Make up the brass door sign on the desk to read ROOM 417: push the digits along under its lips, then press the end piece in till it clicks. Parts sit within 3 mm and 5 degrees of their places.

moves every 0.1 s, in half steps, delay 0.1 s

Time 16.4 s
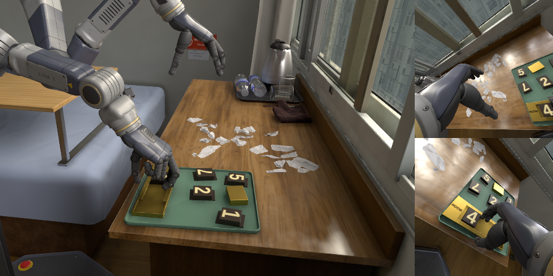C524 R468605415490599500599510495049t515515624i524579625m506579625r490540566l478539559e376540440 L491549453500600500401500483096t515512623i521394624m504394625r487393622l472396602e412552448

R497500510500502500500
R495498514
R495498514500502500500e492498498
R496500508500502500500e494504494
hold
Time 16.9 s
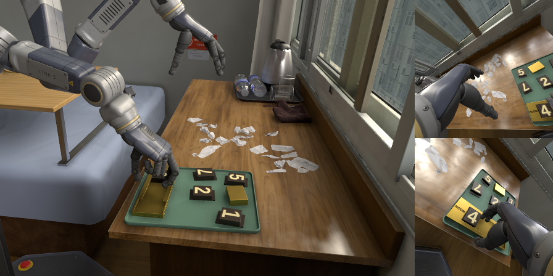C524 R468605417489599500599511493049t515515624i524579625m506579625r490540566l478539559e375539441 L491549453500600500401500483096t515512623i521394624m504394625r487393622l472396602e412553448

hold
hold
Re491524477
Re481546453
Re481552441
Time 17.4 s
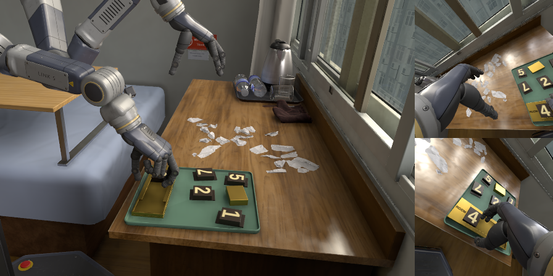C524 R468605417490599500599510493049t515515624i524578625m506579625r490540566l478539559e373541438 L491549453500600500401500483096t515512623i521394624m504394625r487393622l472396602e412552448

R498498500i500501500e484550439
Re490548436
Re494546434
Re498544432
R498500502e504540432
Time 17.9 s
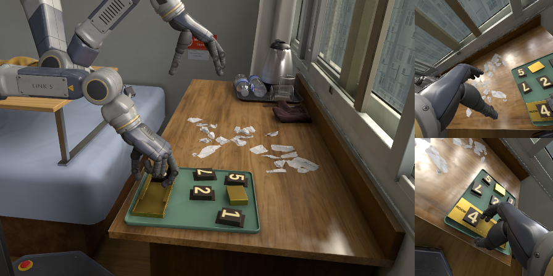C524 R468605417490599500599510493049t515515624i524579625m506579625r490540566l478539559e369554421 L491549453500600500401500483096t515512623i521394624m504394625r487393622l472396602e412552448

Re508536431
Re512532431
Re514528435
R498498502e517524439
Re519520443
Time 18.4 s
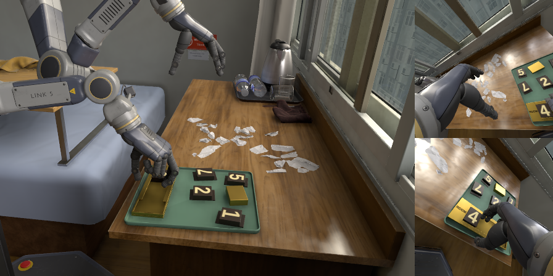C524 R467605417490599500599510493049t515515624i523579625m506579625r490540566l478539559e371563403 L491549453500600500401500483096t515512623i521394624m504394625r487393622l472396602e412552448

Re519516449
Re519514453
R500492500t500494500i501507500m500506500e520512461
R500476496i501508500e517508475
R507470490i501508499e519508487
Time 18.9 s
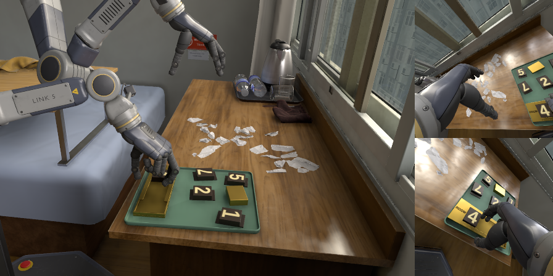C524 R468604417490599500599510493055t515512624i524582626m506582625r490540566l478539559e376568390 L491549453500600500401500483096t515512623i521394624m504394625r487393622l472396602e411552448

R523476481500502498500i500502500e529510488
R546486467500504496500t500499500i499499500
R566496458500506496500
R579502451500506494500
R583504449500506494500i500499500
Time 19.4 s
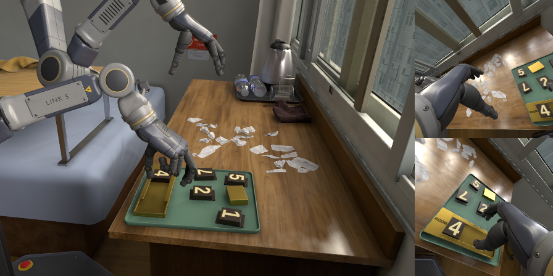C524 R480600409492600500599508489062t515509624i523586625m506585625r490540566l478539559e386570385 L491549453500600500401500483096t515512623i521394624m504394625r487393622l472396602e412553448

R583504449500506494500
R583502449500508494500
R583502451500508492500
R579502453500506492500
R566502460500504494500
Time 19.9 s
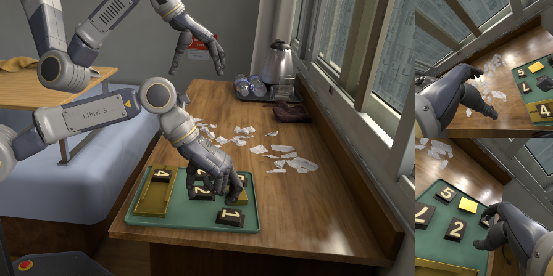C524 R504601395498600500598502483062t515509624i524585625m506585625r490540566l478539559e406570375 L491549453500600500401500483096t515512623i521394624m504394625r487393622l472396602e412553448

R547500473500504496500
R525500485
R508498496
hold
R498498502498500498500
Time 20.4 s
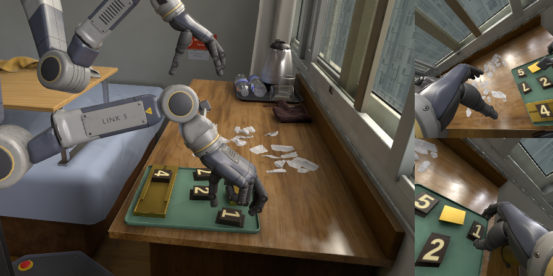C524 R513602390500600501598501481062t515509624i524585625m506585625r490540566l478539559e414568371 L491549453500600500401500483096t515512623i521394624m504394625r487393622l472396602e411553448

hold
hold
R496512500t500505500i500495500m500495500
R496524500500502500500
R496524500i500495500m500495500
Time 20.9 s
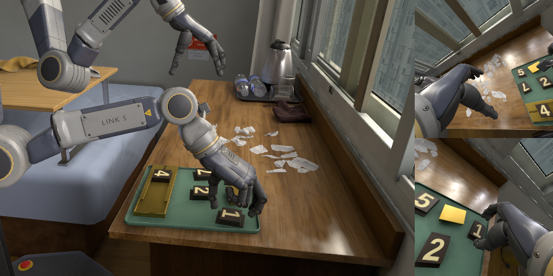C524 R513604389500600500598500481057t515511624i524583625m506583625r490540566l478539559e414569372 L491549453500600500401500483096t515512623i521394624m504394625r487393622l472396602e411553448

R498518502t500504500i500495500m500495500
R498510502t500504500i500495500m500495500
Rt500504500i500495500m500495500
R498500500t500504500i500495500m500495500
Rt500504500i500495500m500495500
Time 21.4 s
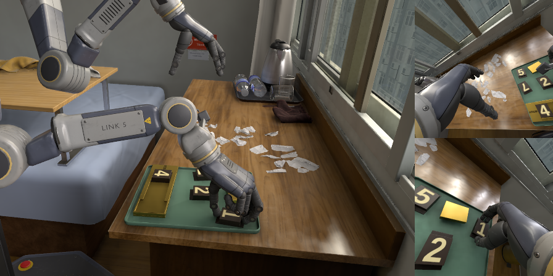C524 R513607390500600500598500480044t515516624i524575625m506575625r490540566l478539559e413569372 L491549453500600500401500483096t515512623i521394624m504394625r487393622l472396602e411553448

Rt500499500i500495500m500501500
Ri500495500m500501500
Rt500503500i500499500m500498500
Rt500509499i500497499m500495499r500500498l501500499
Rr500500497l501500498
hold
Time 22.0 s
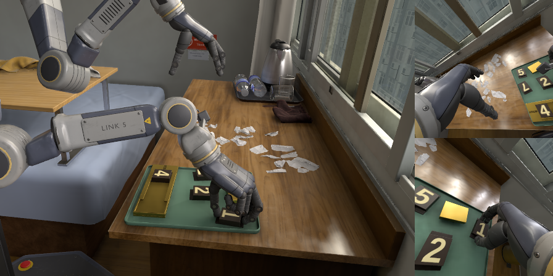C524 R513607389500600500598500480041t515517625i524572626m506574625r490540566l478539559e413569372 L491549453500600500401500483096t515512623i521394624m504394625r487393622l472396602e411553448

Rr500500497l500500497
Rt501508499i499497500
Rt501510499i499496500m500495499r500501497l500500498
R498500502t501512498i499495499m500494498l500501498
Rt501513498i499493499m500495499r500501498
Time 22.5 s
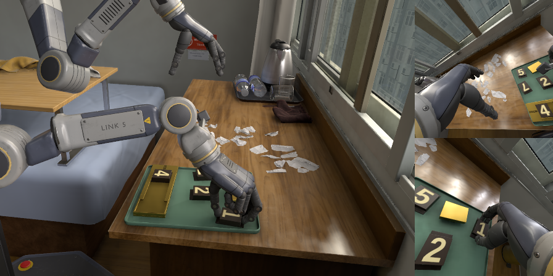C524 R513607389500600500598500480039t515518624i523572625m506572625r490540561l479540555e412569372 L491549453500600500401500483096t515512623i521394624m504394625r487393622l472396602e411553448

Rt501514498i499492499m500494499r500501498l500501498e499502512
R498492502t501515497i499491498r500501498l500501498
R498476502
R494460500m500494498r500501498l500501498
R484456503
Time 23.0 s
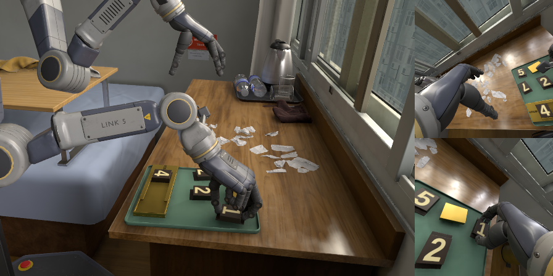C524 R513604390500600500598500480038t515519624i523571625m506572625r490542558l478541553e413569374 L491549453500600500401500483096t515512623i521394624m504394625r487393622l472396602e412553448

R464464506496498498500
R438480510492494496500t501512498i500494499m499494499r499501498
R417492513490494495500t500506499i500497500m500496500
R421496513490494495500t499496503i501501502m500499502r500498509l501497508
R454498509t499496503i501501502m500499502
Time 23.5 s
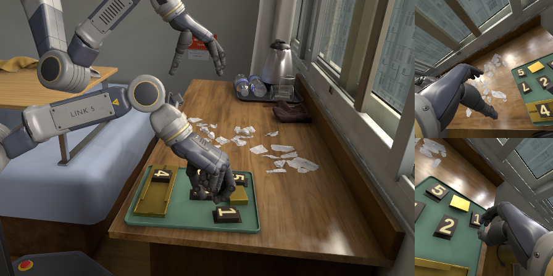C524 R498598391503600494599496484012t516535622i523562624m506564623r490543556l478542551e401571379 L491549453500600500401500483096t515512623i521394624m504394625r487393622l472396602e411553448

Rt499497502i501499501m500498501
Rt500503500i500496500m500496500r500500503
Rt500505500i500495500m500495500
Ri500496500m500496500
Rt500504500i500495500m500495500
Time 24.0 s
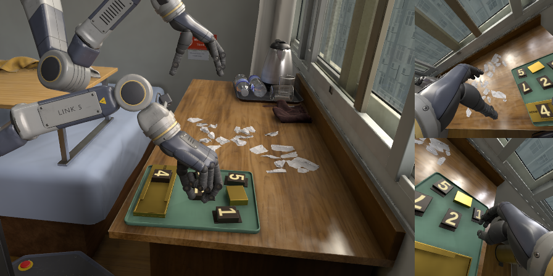C524 R495598392504600493599495485010t515534624i524559625m506560625r490540566l479539559e394571382 L491549453500600500401500483096t515512623i521394624m504394625r487393622l472396602e412552448

Rt500504500i500495500m500495500
Rt500504500i500495500m500495500
Rt500502500m500498500
Rt500489500i500512500m500512500
R502500500500498500500t500480500i500519500m500520500
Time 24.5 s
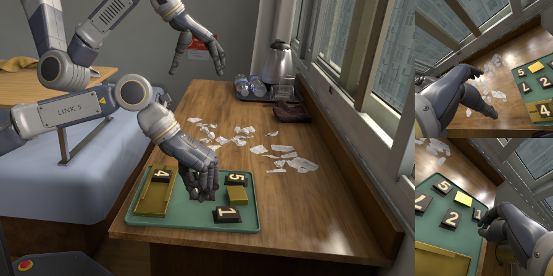C524 R495598392504600493599495485000t515539624i524553625m506554625r490540566l479539559e394571382 L491549453500600500401500483096t515512623i521394624m504394625r487393622l472396602e412553448

R506500500500496500500t500473500i501524500m500521500
R508500500502496500500t500478500i500523500m500521500
R510502501502494500500m500514500
R514502501502492502500
R518502499502492502500
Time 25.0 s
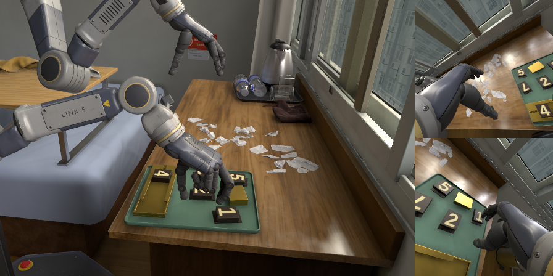C524 R498599392504600494599496489060t515509625i524584626m506584625r490540566l479539559e396571381 L491549453500600500401500483096t515512623i521394624m504394625r487393622l472396602e412553448

R520504499502490502500
R522504501504488502500
R524504501504488502500
R524502501502488502500
R522502501502488502500
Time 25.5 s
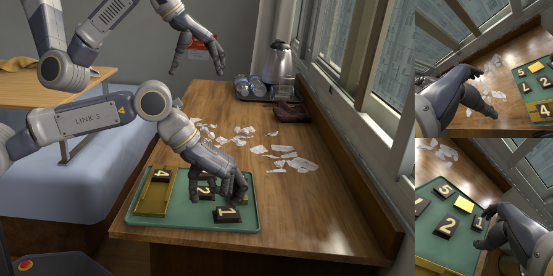C524 R504600392502600497600498499062t515508624i524585626m506585625r490540566l479539559e403571378 L491549453500600500401500483096t515512623i521394624m504394625r487393622l472396602e412553448

R520504501502490500500
R516502499502492500500
R514500499502492500500
R512502499502494502500
R508500500502496502500
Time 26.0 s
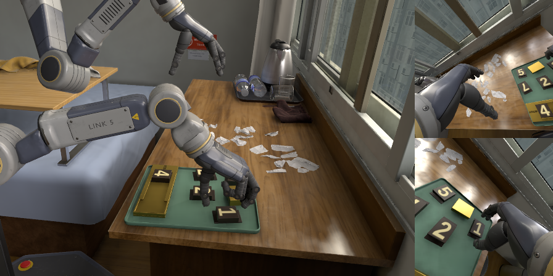C524 R509601392501600499600499508062t515508624i524585626m506585625r490540566l479539559e409570375 L491549453500600500401500483096t515512623i521394624m504394625r487393622l472396602e411553448

R504500502502496500500
R502500502
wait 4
R498498502
hold
hold
R498500502t500503500m500499500
R498510502t500507500i500495500m500495500
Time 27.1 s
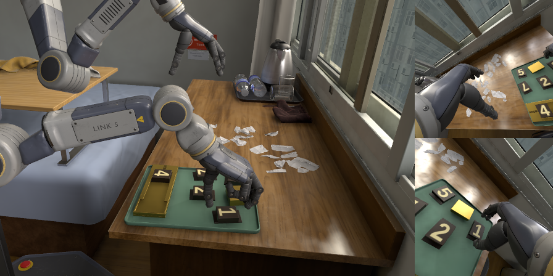C524 R511601392500600500599500510062t515508624i524585626m506585625r490540566l479539559e411569374 L491549453500600500401500483096t515512623i521394624m504394625r487393622l472396602e411553448

R498522502
R498524500t500505500m500495500
R498518500t500504500i500495500m500495500
R498510500t500503500i500495500m500495500
Rt500504500i500495500m500495500
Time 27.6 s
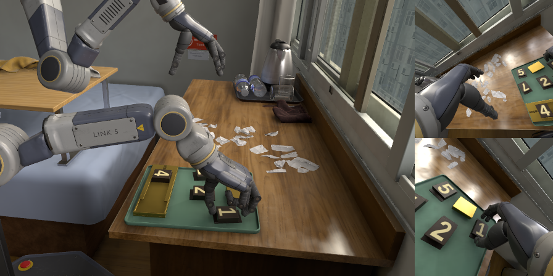C524 R511606392500600500599500510049t515515625i524580626m506579625r490540566l479539559e410570374 L491549453500600500401500483096t515512623i521394624m504394625r487393622l472396602e411553448

R498500502t500504500i500494500m500495500
Rt500504500i500494500m500495500
Rt500504500i500494500m500495500
Rt500503499i500499499m500499499
Rt500509498i499497499m500498499r500500498l500500499
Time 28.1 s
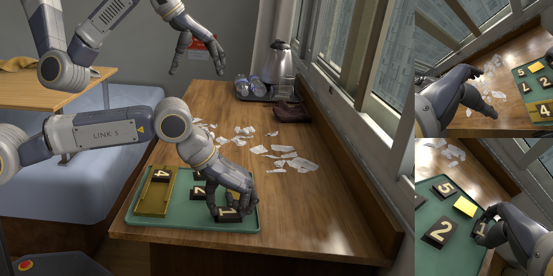C524 R511607392500600500599500510040t515518625i524573626m506573626r490540566l479539559e410570374 L491549453500600500401500483096t515512623i521394624m504394625r487393622l472396602e411553448

Rt501515497i499495498m500495498r500500497l501500497
Rt501515497i499493499m500494498
Ri499492499m500493498r500500497
Rr500500497l501500497
hold
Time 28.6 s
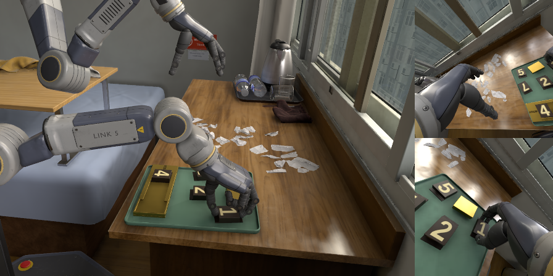C524 R511607392500600500599500510038t515520624i524573625m506573625r490540563l479539557e410570374 L491549453500600500401500483096t515512623i521394624m504394625r487393622l472396602e411553448

R498496500r500500497
R498482500r500501497l500500498
R496466500
R488458503498500500500
R476460505496502498500r499501498l500501499
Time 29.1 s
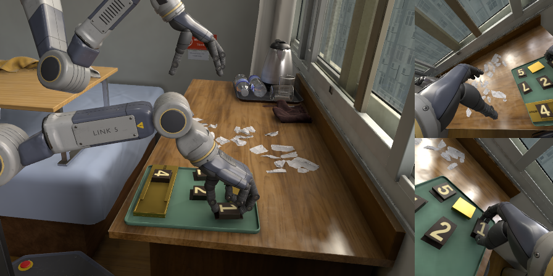C524 R511603392500600500599499510038t515520624i523573626m506573625r491541558l479539553e410570374 L491549453500600500401500483096t515512623i521394624m504394625r487393622l472396602e411553448

R452472507496506496500
R428486510494508494500
R410494511492510492500
R401498512489512491500r500501499l500501499
R399500512487514491500
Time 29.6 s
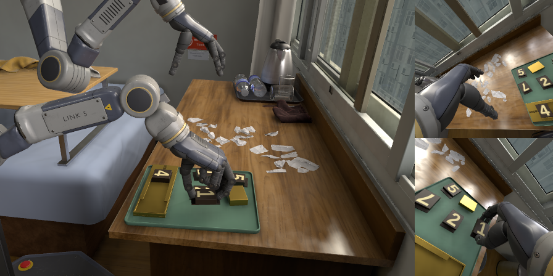C524 R496597393505600495600495505038t515520624i523573626m506573625r490542557l479540552e395571382 L491549453500600500401500483096t515512623i521394624m504394625r487393622l472396602e411553448

R401500512488512493500e379464563
R414504511492510494500e397458548
R434508510494508496500e421464519
R460516506494504498500e454478501
R482520501498502498500e480490499
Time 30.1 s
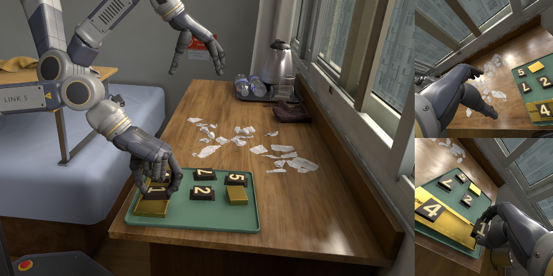C524 R472598396511598485599488495038t515520624i523573626m506573625r490542556l478541551e364562395 L491549453500600500401500483096t515512623i521394624m504394625r487393622l472396602e412552448

R494514500500502500500e494496500
hold
hold
hold
hold
hold
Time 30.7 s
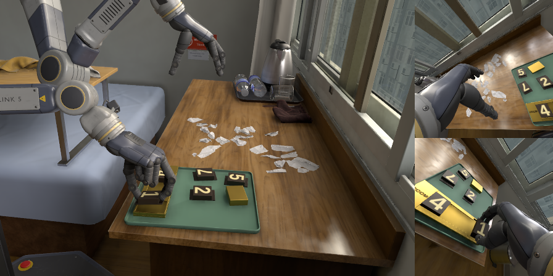C524 R470601396511598484599488494038t515520624i523573626m506573625r490542556l478541551e362560395 L491549453500600500401500483096t515512623i521394624m504394625r487393622l472396602e411552448

R500500500
hold
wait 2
R500504498
R500510498502498498500
R500510500
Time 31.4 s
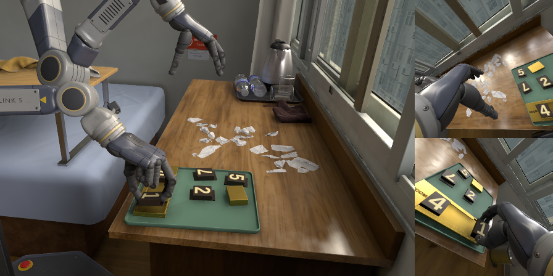C524 R471602395511598484599488494038t515520624i523573626m506573625r490542556l478541551e362561395 L491549453500600500401500483096t515512623i521394624m504394625r487393622l472396602e411552448

R498508502
R494506502
R492504504500500502500e498502492
R496502500508500506500e509510487
R502504494519500511500
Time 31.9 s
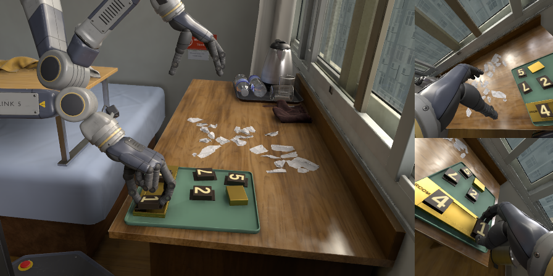C524 R470604396510598486599489494038t515520624i523573626m506573625r490542556l478541551e361560395 L491549453500600500401500483096t515512623i521394624m504394625r487393622l472396602e412552448

R504506494521500515500
R504506496519500513500
hold
R498500498504500502500
hold
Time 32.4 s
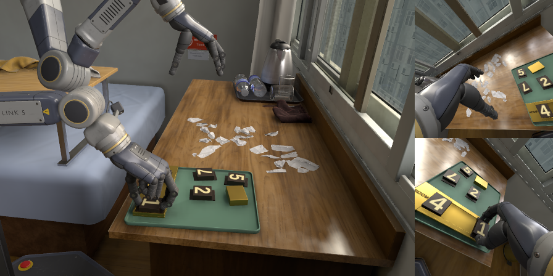C524 R471605395501600500600499493037t515520624i523573626m506573625r490542556l478541551e367564393 L491549453500600500401500483096t515512623i521394624m504394625r487393622l472396602e412553448

hold
hold
Rt501510499i500494499m499495499l500501500
Rt500503500i500498500m500498500
Rt500499500i500501500m500501500l500499500
Rt500498500i500502500m500502500l500499500
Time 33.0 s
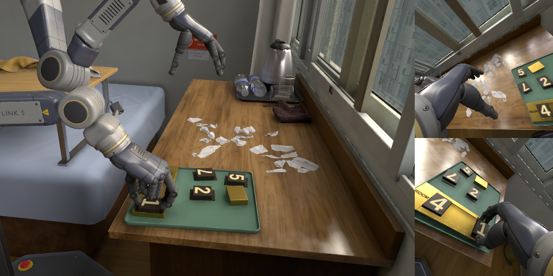C524 R470605395501600501600499493038t515520624i524573626m506573625r490542556l478542551e367564393 L491549453500600500401500483096t515512623i521394624m504394625r487393622l472396602e412553448

Rt500496500i500504500m500504500
Rt500495500i500505500m500504500
hold
Rt500495500
Rt500495500
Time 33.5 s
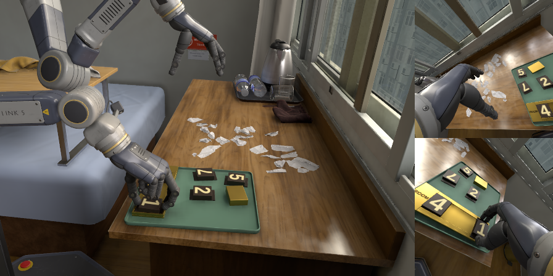C524 R471605395501600501600499493045t515518624i524578626m506578625r490542556l478541551e367564393 L491549453500600500401500483096t515512623i521394624m504394625r487393622l472396602e412553448

Rt500494500
hold
Rt500495501
R498500498
R497498488498500502500
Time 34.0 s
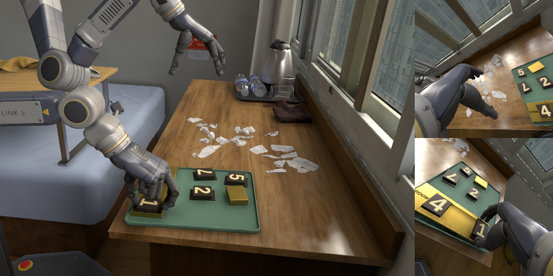C524 R471605395501600501600499493048t515515624i524578626m506578625r490542556l478541551e367564393 L491549453500600500401500483096t515512623i521394624m504394625r487393622l472396602e412553448

R497496474498498504500t500496500
R496496460500498506500
R495494454500500508500t499501500i500501500r500499502l501500501
R488494467500500508500t499503500m500501500r500497503l501499505
R479496485500500508500r500498506l501500504
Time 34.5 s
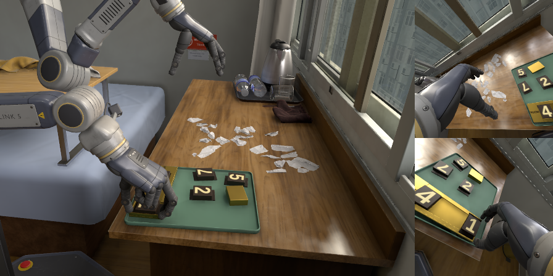C524 R469604386495600500600505494052t515512624i524579626m506578625r490542557l478541552e370565393 L491549453500600500401500483096t515512623i521394624m504394625r487393622l472396602e412553448

R478498505498500508500t500502500r500499504l500499503
R483498521498500506500r500500503l500500502
R492498539500500504500r500500502
R497500552r500500502l501500502
R501500558r500500502
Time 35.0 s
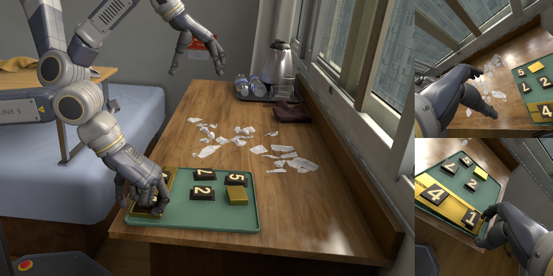C524 R466604391489599500599511494050t515514624i524579626m506579625r490540563l478540556e369565392 L491549453500600500401500483096t515512623i521394624m504394625r487393622l472396602e412553448

R501500558r500500502l500500502
R501500554r500500502l500500502
R499498548r500500502
R498498536
R499500524
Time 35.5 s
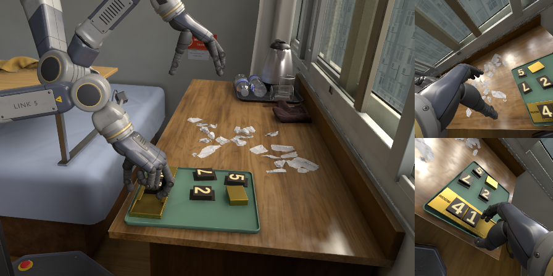C524 R466604405489599500599511494050t515514624i524579626m506579625r490540566l478540559e371566389 L491549453500600500401500483096t515512623i521394624m504394625r487393622l472396602e412553448

hold
hold
hold
Ri501499500
R498498502
